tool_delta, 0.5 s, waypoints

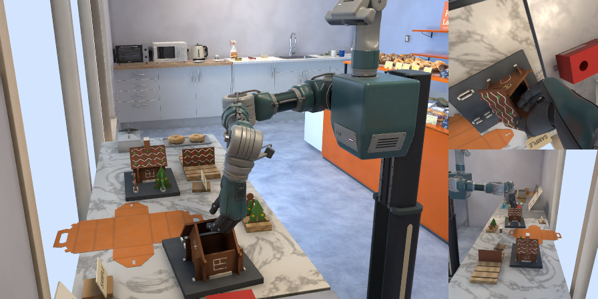R -28 471 973, -60 64 49, 35 76 -55, 18, tips 15 30 125, 21 63 126, 4 63 125, -13 64 121, -27 65 109. Base. Camera 630, -1 29 96, 100 2 0

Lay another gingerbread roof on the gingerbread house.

R488455456500500500501t500500500m500500500r500500500l500499500 B500500500
